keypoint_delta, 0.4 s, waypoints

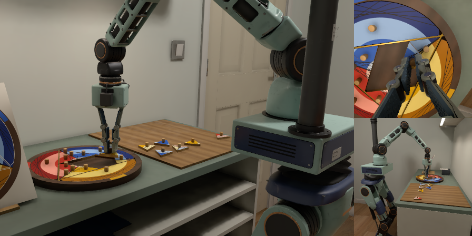R -186 341 1099, 0 100 0, 99 0 -11, 10. Base. Camera 410, 1 22 98, 100 -4 0

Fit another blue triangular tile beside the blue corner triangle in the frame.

R496512499503500500493501499 B500500500
